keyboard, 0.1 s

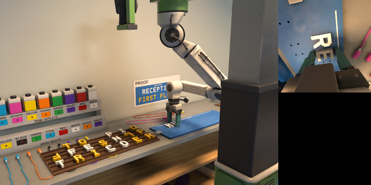R 200 528 1415, 0 100 0, -56 0 83, 64. Base. Camera 1406, -1 23 97, 100 2 0

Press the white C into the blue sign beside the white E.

> r8
